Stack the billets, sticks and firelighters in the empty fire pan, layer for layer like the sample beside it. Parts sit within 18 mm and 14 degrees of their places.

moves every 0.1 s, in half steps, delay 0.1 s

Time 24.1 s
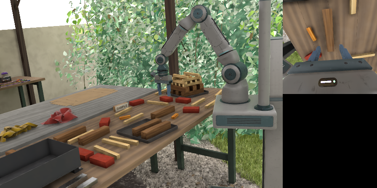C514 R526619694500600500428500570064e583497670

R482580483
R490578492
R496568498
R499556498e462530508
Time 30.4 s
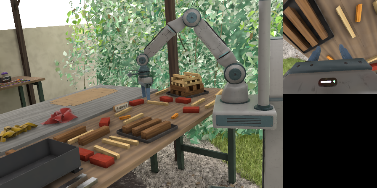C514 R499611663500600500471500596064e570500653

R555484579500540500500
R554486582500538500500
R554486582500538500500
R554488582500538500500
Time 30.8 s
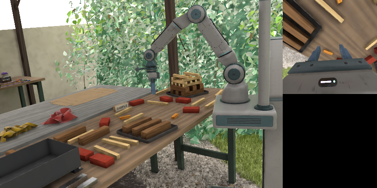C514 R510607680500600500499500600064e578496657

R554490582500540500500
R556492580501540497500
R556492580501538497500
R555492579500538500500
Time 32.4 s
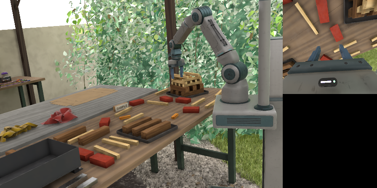C514 R557601749500600499591500542064e587499679

R554496582502538499500
R554498582500538500500
R556498580500538500500
R556498580500540500500
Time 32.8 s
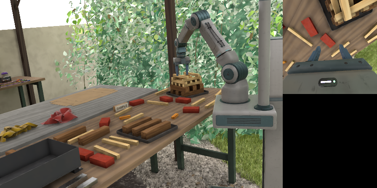C514 R568600766500600499599500514064e587504689

R553496580503540501500
R554496582503538501500
R554496582500536500500
R552498574500530500500
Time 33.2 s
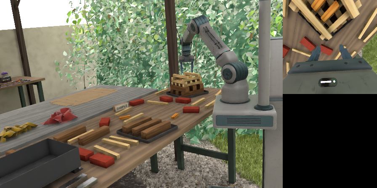C514 R580600783500600500599500485064e589512700

R544500565500520500500
R534498550500512500500
R526500538
R513500520
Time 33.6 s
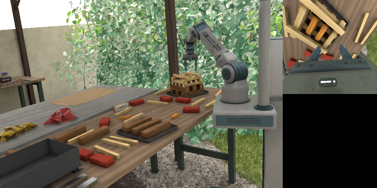C514 R589600797500600499595500469064e593522711

R503500505
hold
hold
B499500501
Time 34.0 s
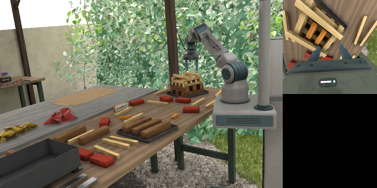C514 R591600800500600499595500468064e594524713

B493500507
B480500520
B465499535
R503498498 B452498548
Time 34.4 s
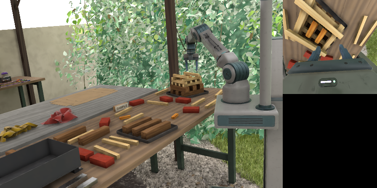C514 R590600798500600499595500470064e596524712

R499498498 B444497557
B439497561
B438496561
B440497557
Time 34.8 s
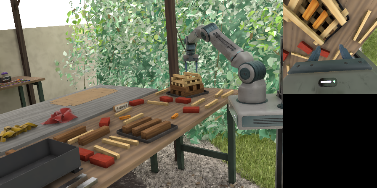C514 R587600783500600499599500486064e606524699

B447497551
B457498541
B470499530
R498500501 B484499514
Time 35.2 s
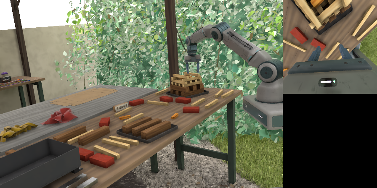C514 R587599769500600499600500501064e618524688

R502502503
R501502502
hold
hold
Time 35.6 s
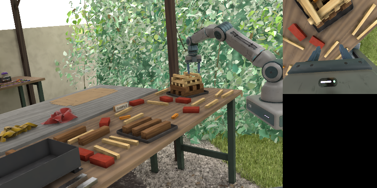C514 R588600767500600499600500504064e621524687

hold
hold
B500500500
B503500502
B509500505
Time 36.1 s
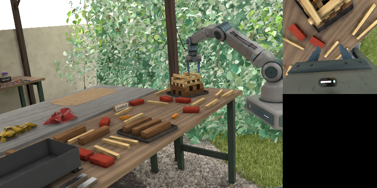C514 R588600767500600499600500503064e621524687

B516500510
B522500515
B527501520
B533501524
